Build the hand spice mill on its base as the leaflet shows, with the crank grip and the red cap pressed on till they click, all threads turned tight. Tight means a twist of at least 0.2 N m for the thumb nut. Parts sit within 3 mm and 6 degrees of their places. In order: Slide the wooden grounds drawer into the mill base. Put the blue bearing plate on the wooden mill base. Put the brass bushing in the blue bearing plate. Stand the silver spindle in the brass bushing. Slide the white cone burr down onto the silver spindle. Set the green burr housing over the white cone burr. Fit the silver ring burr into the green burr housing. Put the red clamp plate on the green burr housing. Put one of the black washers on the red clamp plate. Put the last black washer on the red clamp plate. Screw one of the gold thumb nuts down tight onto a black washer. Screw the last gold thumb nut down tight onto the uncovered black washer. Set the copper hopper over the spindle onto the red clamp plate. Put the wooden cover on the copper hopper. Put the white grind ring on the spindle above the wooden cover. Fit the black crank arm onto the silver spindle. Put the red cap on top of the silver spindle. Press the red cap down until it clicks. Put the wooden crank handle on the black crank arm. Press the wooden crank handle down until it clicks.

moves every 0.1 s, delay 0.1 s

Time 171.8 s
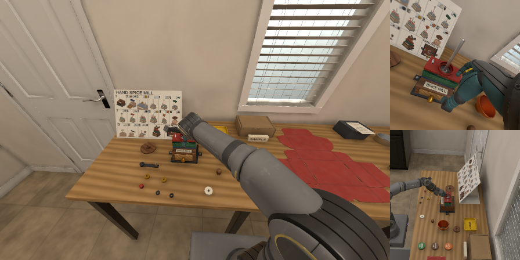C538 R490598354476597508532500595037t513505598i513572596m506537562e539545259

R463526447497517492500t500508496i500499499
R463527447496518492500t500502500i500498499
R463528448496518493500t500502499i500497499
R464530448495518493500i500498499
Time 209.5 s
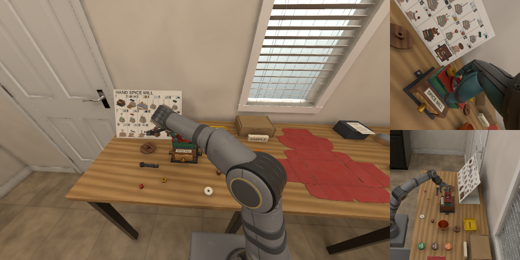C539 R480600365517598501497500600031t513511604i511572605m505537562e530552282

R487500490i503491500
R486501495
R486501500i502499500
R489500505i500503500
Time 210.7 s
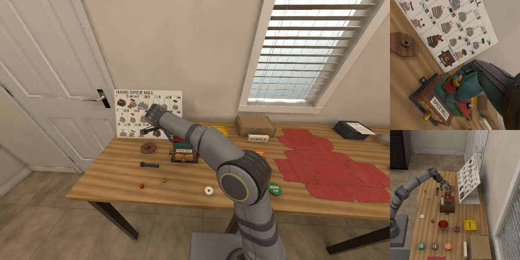C538 R473601367517599501496500600028t513511604i515567605m505537562e527556287

R518500501i497504500
R514499495i498499500
R511499493i500495500
R508499494i501493500
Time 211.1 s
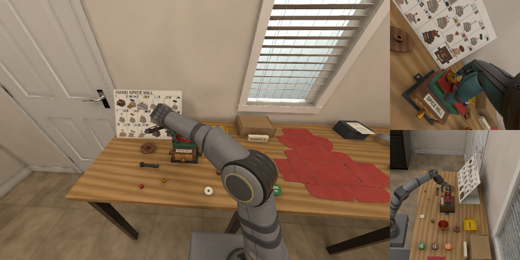C538 R478601368517598501497500600032t513511604i511575605m505537562e528555285

Ri502492500
Ri502493500
R501500498i502493499
Ri501492499
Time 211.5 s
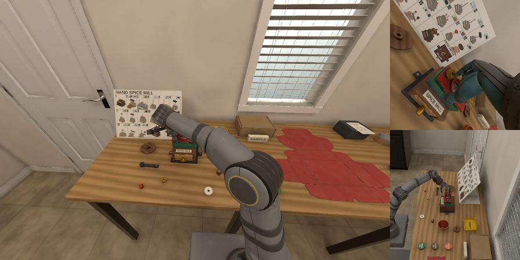C539 R479601367517598501497500600030t513511604i512571605m505537562e529553283

hold
Ri501492500
hold
Ri502492500
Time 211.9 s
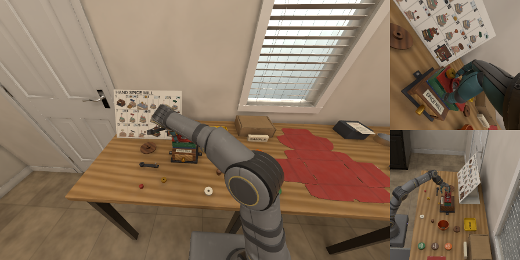C539 R480601367518598500497500600029t513511604i512569605m505537562e529553283

R499499499i502493500
R499499496
R499499492
R497499488i502494500
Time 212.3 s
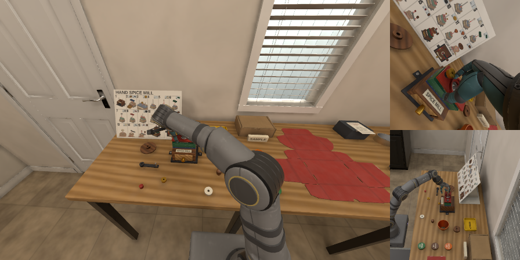C539 R480601366518598500497500600028t513511604i512567605m505537562e529553283

R495499487
R491500488
R489501490
R487501494i502501501
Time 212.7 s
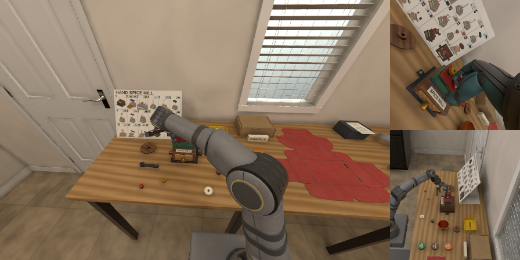C538 R478600363517598501497500600025t513511604i513562605m505537562e530552281

R487500499i501503501
R489499503i499505500
R491500507i498504500
R493500511i498505500
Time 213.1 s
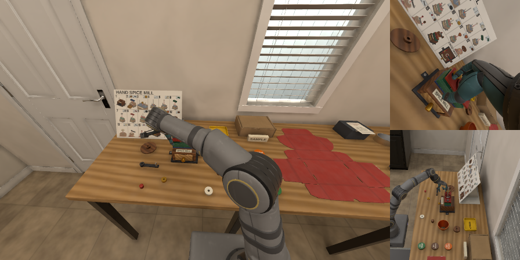C538 R475601362517598500497500600026t513511604i514564605m505537562e528553282

R496500513i499505500
R500500515i499507500
R505500516i499509500
R510500515i499511500
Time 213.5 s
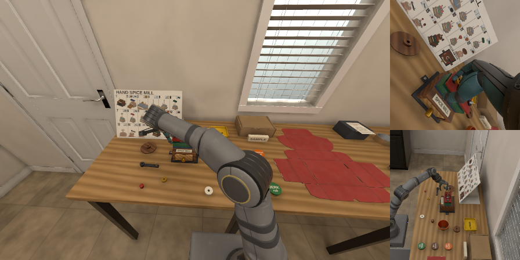C538 R472601365517598500496500600025t513511604i514561605m505537562e526555286

R514500512i498511500
R517500509i497512500
R518500503
R515500497
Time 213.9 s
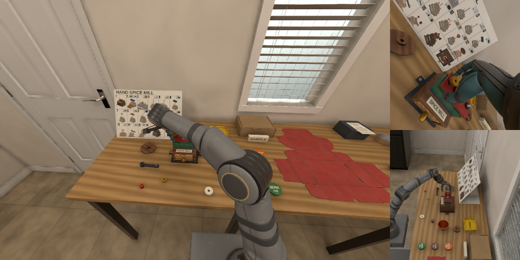C539 R476601369517598500496500600032t513511604i513574605m505537562e527556287

R512500493i500496500
R509499491i501493500
R506499488i501492500
R502499486i501492500
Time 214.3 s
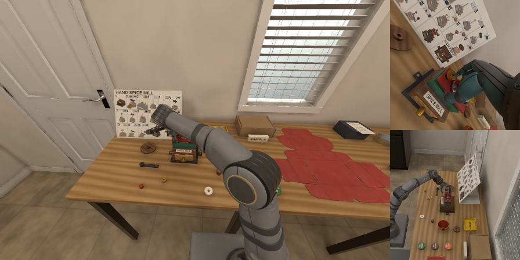C539 R479601367517598501497500600031t513511604i512573605m505537562e529554284

R498500485i501491500
R493499487i502490500
R489500489i503491500
R486500494i503494500
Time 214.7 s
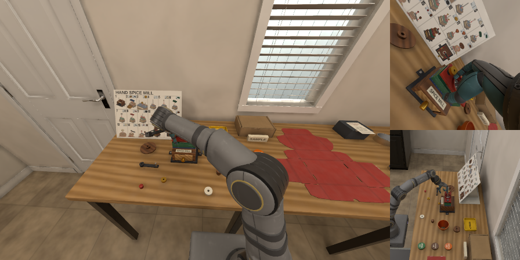C538 R479601363517598501497500600028t513511604i511566605m505537562e529552281

R486501499
R488500504i501502501
R490500507i499504500
R493499510i499505500e496508513
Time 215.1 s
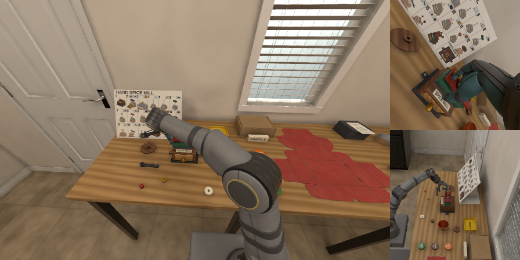C538 R475601362517598500497500600026t513511604i514563605m505537562e528553282

R496500513i499505500
R501500514i499506500
R505500515i499507500
R509500514i498509500
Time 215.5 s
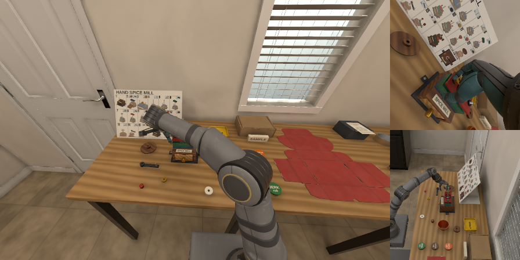C538 R473601366517598500496500600026t513511604i514562605m505537562e527555286

R513500511i498510501
R517500509i497512501
R519500504i496509500
R516499497
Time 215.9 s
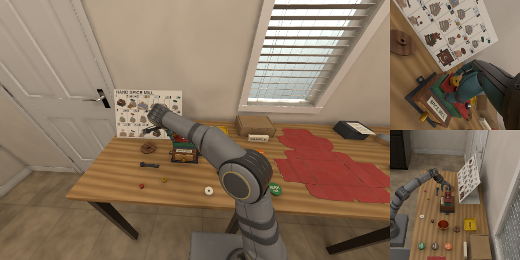C538 R476601369517598500496500600031t513511604i513574606m505537562e528556287

R512499493i499497500
R509499490i501494500
R506500488i502493500
R503500488i502493500
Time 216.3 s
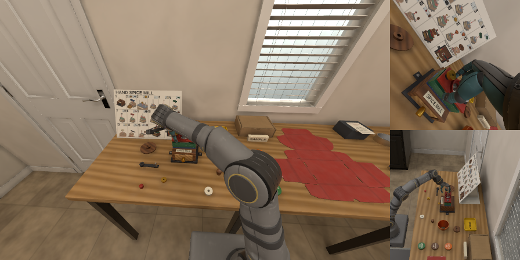C538 R479601367517598501497500600031t513511604i511573605m505537562e529554285

Ri502492500
Ri502491500
Ri502491500
Ri502493500
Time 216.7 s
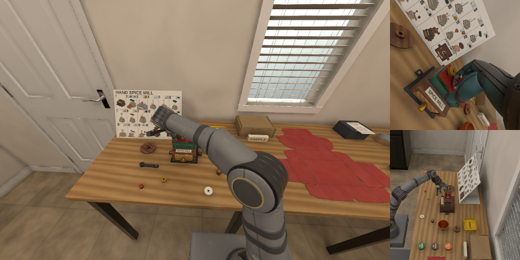C538 R480601364517598501497500600029t513511604i512568605m505537562e530552282

Ri502495500
hold
Ri502498500
Ri502499500
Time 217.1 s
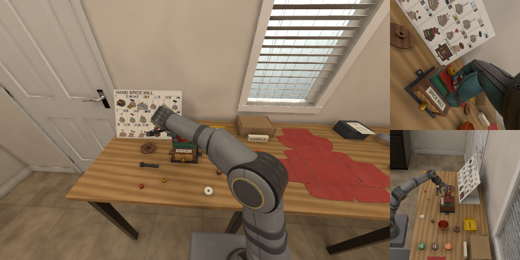C538 R479601364517598501497500600027t513511604i513564605m505537562e530552282

Ri502501500
hold
R498500498i501502500
R496500496i501503500
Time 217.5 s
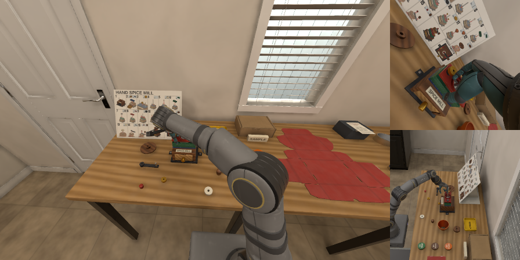C538 R480601364517598501497500600026t513511604i513564605m505537562e530552282

R495500494i501504501
R493500494
R492500495i501503501
R491500496
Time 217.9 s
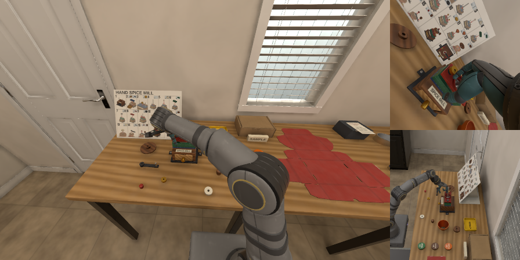C538 R479601363517598501498500600028t513511604i513566606m505537562e530552282

R491500498i502503500
R491500500
R491501502i501504500
R492501503i500505500
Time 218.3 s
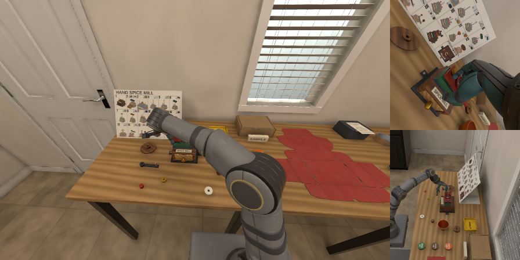C538 R476601362517598501497500600027t513511604i514565605m505537562e529552282

R493501505
R494500506i500506500
R495500508
R497500509
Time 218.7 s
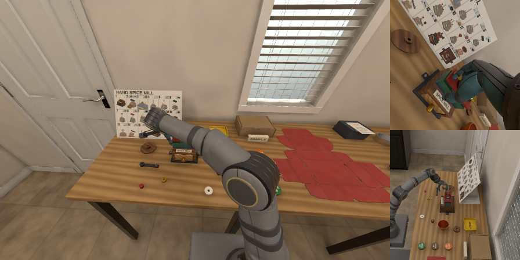C538 R474601363517598500497500600027t513511604i514565605m505537562e528553284

R499500510i499507500
R500500510i499508500
R502500511
R504500511i498509499
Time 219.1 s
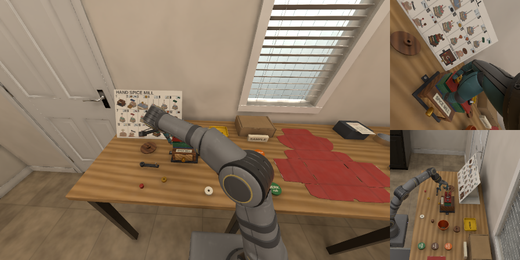C538 R473601365517598500496500600027t513511604i514565605m505537562e527555286

R506500511
R507499510i497510499
R502500500500500500500i497512500
Ri496513500
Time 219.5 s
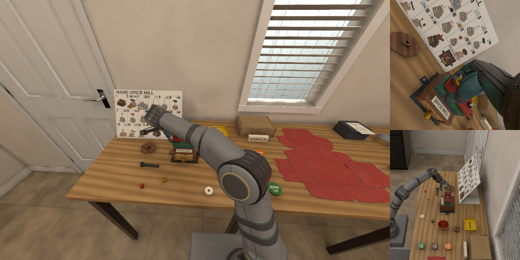C538 R473601367517599500496500600026t513511604i514563604m505537562e527556287

Ri496514500
R502500501i496513500
hold
hold
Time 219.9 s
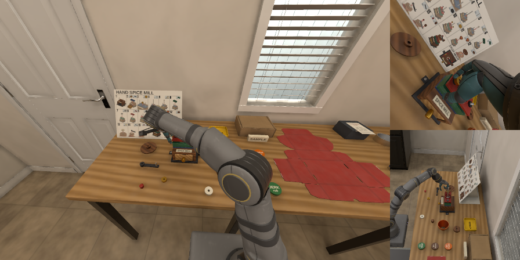C538 R472601365517599500495500600029t513511604i513569606m505537562e527555286

R502494503t500498500i497510498
R502487502
R502479501500498496500i498503499
R505474500501495492500i501496501
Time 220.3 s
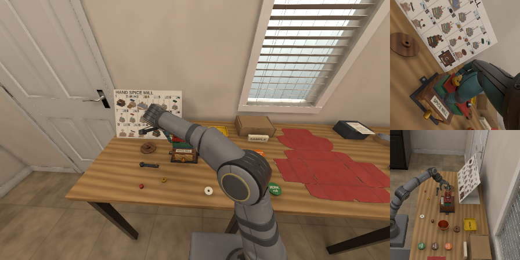C538 R472599366517599500496500600035t513510604i510579604m505537562e526556286

R513470500501491487500i502492501
R521468500502488483500i503492501
R524468500503488482500
R524471500503488483500i501497500
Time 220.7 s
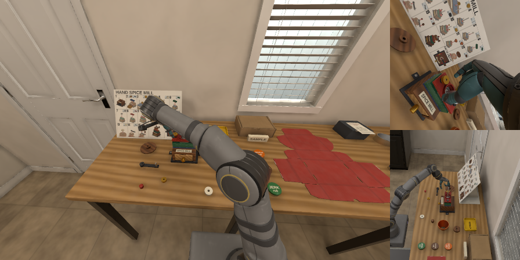C538 R476590366530595504487500599032t513509604i512571605m505537562e526556286

R517479500502492488500
hold
hold
hold
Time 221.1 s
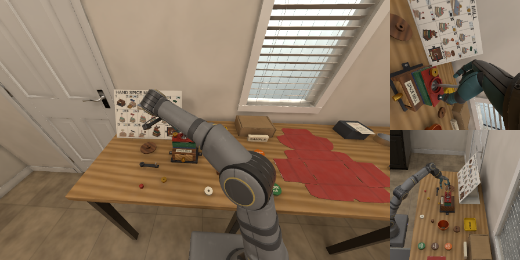C538 R481584366541591509478500598031t513509604i513569605m505537562e527554284

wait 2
R501498500
R501492500e501492500
R501483500e501483500
R501473501e501475500
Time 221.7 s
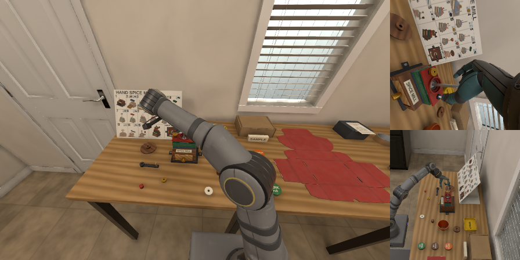C538 R481583366541591509478500598031t513509604i513569605m505537562e527554284

R501465501e500471501
R501463501e499469501
R501464500e500468500
R502467500e500468499
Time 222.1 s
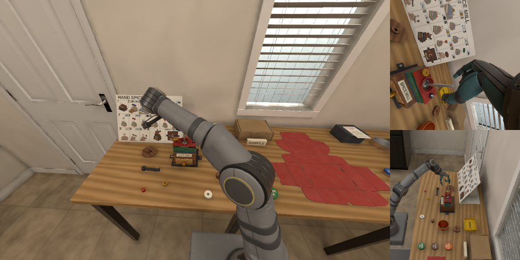C539 R482588367541591509479500598031t513509604i513569605m505537562e526561285

R502469500e501469499
R501471500e501469499
R501477500e502470499
hold
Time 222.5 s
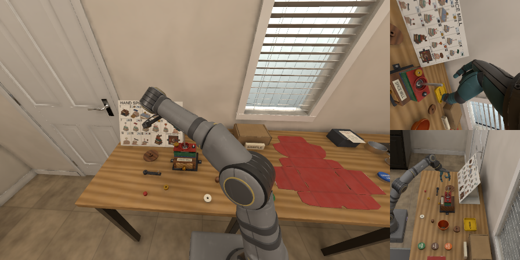C539 R482587368541591509479500598031t513509604i513569605m505537562e527559286

hold
hold
hold
hold
B500505500
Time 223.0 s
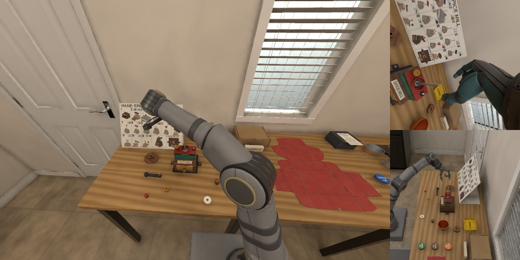C538 R481589367541591509479500598031t513509604i513569605m505537562e526559285

B500517500
B500533500
R497500501 B500548501
B500557501
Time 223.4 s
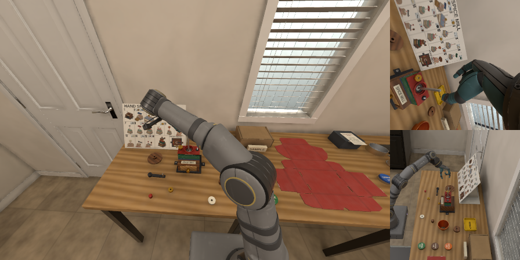C539 R478589369541591509479500598031t513509604i513569605m505537562e525559287

B499559501
B499555500
B500546500
B500531500
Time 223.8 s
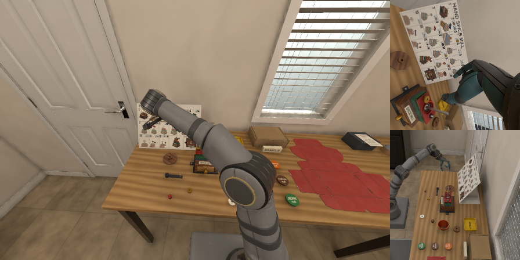C538 R476589369541591509477500597031t513509604i513569605m505537562e525559288

B500514500
hold
hold
hold
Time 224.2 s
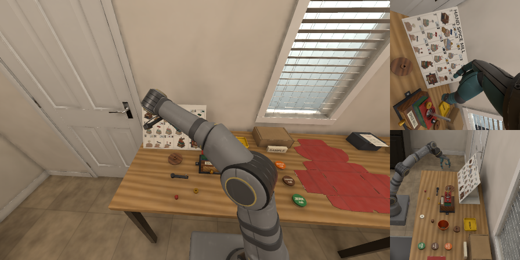C539 R482588369541591509478500598031t513509604i513569605m505537562e528558287

hold
hold
hold
R507508499501497496500
R512516498502493491500
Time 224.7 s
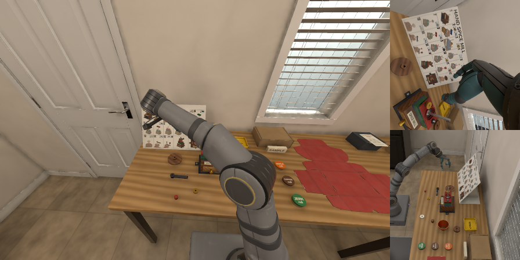C539 R481588369541591509478500598031t513509604i513569605m505537562e527559287

R518525495504490486500
R522529493505488484500
R524532491506487482500
R524533490507486482500
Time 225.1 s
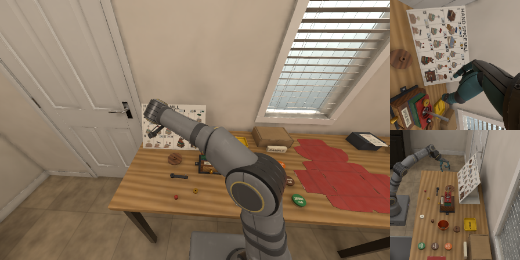C539 R485594368550585516470500595031t513509604i513569605m505537562e530556283

R525535491507486482500
R525535492508486482500
R525536493508486483500
R525536495509485483500
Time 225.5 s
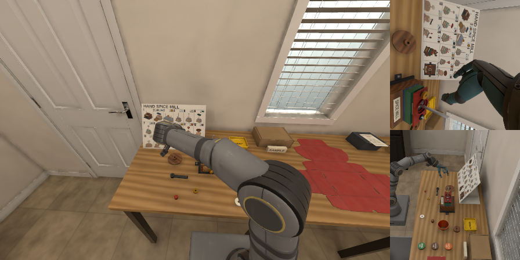C539 R493604366562573530457500590031t513509604i513569605m505537562e533553276

R525536498510486483500
R524536500511486483500
R523537503511486484500
R522537506511486485500
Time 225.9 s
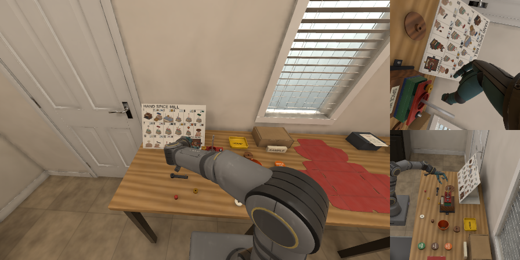C539 R500614366568557546444500583031t513509604i513569605m505537562e534552273

R520535508511486486500
R518532509510487488500
R512522507508491491500
hold
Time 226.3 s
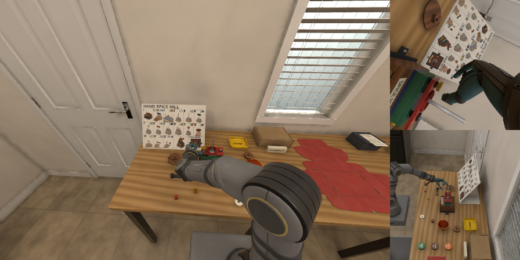C539 R507625368568540562433500574031t513509604i513569605m505537562e534553276

R503505502502497498500
hold
hold
hold
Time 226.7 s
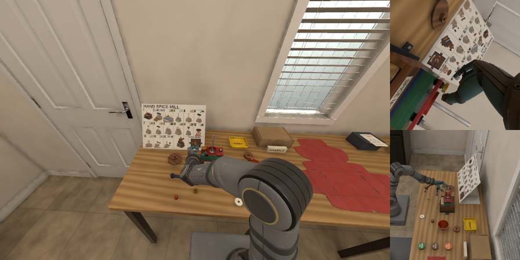C539 R508628369566534566429500571031t513509604i513569605m505537562e533554279

hold
R503501503t500502500i500497500
R506502506500501500500t500505500i500495500
R509504509i500495500
R511504510t500504500i500495500
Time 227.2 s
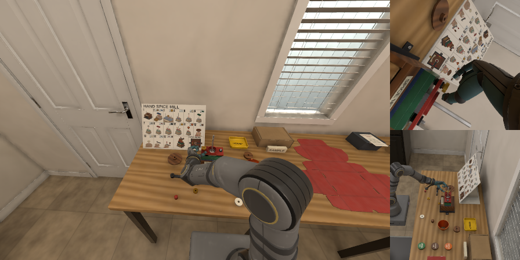C539 R509628370566534567429500570028t513511604i513567605m505537562e534554279

R510504509t500504500i500495500
R508503507t500504500i500496500
R506502505t500504500i500496500
Rt500504500i500496500
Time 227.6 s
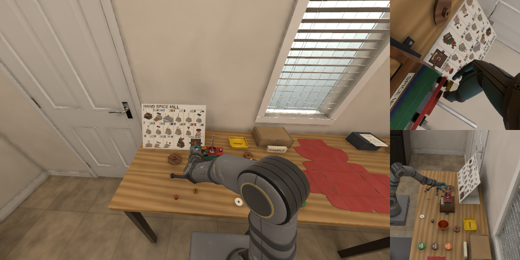C539 R511629372567534566430500571020t513516604i513561605m505537562e534554281

Rt500504500i500496500
Rt500504500i500496500
R501500501t500504500i500496500
Rt500504500i500501500
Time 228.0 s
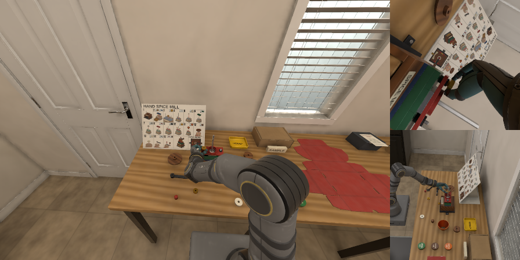C539 R512629373567534566430500571013t513521604i513557605m505537562e534554281

Rt500507498i501492498
Rt502523492i504476491m500500498
Rt504536482i506464480m500500497
Rt505539478i505462476
Rt505540478m500500497
